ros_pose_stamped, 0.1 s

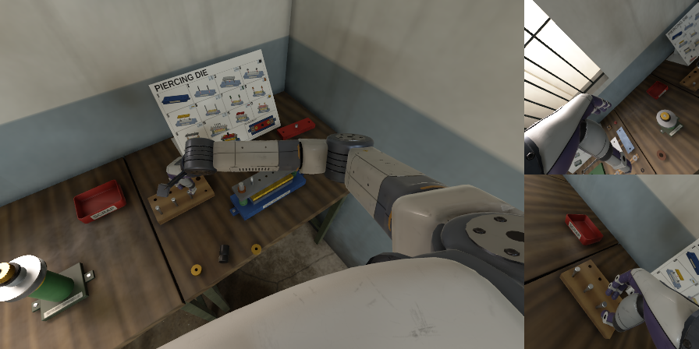R 557 22 939, 0 0 -100, 87 50 0, 27, tips 15 26 124, 23 68 125, 7 68 125, -10 40 66, -22 39 59. L 357 514 1380, 0 0 -100, -100 0 0, 96, tips 15 12 123, 21 -106 124, 4 -106 125, -13 -107 122, -28 -104 102. Base. Head -24 53. Camera 117 -31 1514, 55 -24 -80, -41 -91 0
right_pose: {position: {x: 0.5569, y: 0.0223, z: 0.9387}, orientation: {x: -0.499, y: -0.866, z: 0.001, w: 0.001}}
right_gripper: {position: 0.0266}
right_thumb: {thumb_x: 0.0145, thumb_y: 0.0261, thumb_z: 0.1245}
right_index: {index_x: 0.0233, index_y: 0.0677, index_z: 0.1253}
right_middle: {middle_x: 0.0066, middle_y: 0.0677, middle_z: 0.1254}
right_ring: {ring_x: -0.0101, ring_y: 0.0405, ring_z: 0.0657}
right_little: {little_x: -0.0216, little_y: 0.0391, little_z: 0.0595}
left_pose: {position: {x: 0.3574, y: 0.5139, z: 1.3801}, orientation: {x: -0.707, y: 0.707, z: 0.000, w: 0.000}}
left_gripper: {position: 0.0960}
left_thumb: {thumb_x: 0.0150, thumb_y: 0.0120, thumb_z: 0.1231}
left_index: {index_x: 0.0211, index_y: -0.1057, index_z: 0.1242}
left_middle: {middle_x: 0.0040, middle_y: -0.1062, middle_z: 0.1253}
left_ring: {ring_x: -0.0125, ring_y: -0.1069, ring_z: 0.1215}
left_little: {little_x: -0.0281, little_y: -0.1044, little_z: 0.1022}
base: {forward: 0.0000, left: 0.0000, turn_left: 0.000}
head: {pan: -0.420, tilt: 0.929}

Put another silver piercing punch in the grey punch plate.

right_pose: {position: {x: 0.5565, y: 0.0226, z: 0.9357}, orientation: {x: -0.499, y: -0.866, z: 0.001, w: 0.001}}
right_gripper: {position: 0.0265}
right_thumb: {thumb_x: 0.0145, thumb_y: 0.0262, thumb_z: 0.1245}
right_index: {index_x: 0.0234, index_y: 0.0683, index_z: 0.1253}
right_ring: {ring_x: -0.0101, ring_y: 0.0411, ring_z: 0.0649}
right_little: {little_x: -0.0208, little_y: 0.0393, little_z: 0.0589}
left_pose: {position: {x: 0.3575, y: 0.5145, z: 1.3798}, orientation: {x: -0.707, y: 0.707, z: 0.000, w: 0.000}}
